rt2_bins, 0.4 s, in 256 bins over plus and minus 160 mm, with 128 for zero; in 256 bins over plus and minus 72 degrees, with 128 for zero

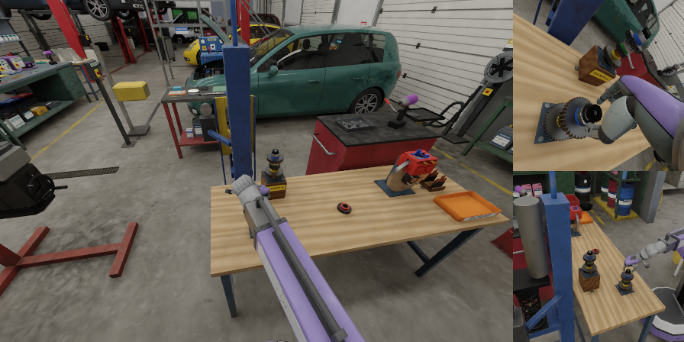R 628 241 188, -5 -17 -98, 97 -24 -1, 22, tips 15 19 122, 15 77 123, 7 33 75, -8 29 68, -18 31 61. Camera 41 183 861, 77 9 -63, 12 -99 0

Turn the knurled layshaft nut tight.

0 127 128 128 141 127 191 193 128 128 128 128 127 128 128 129 131 128 129 133 128 128 131
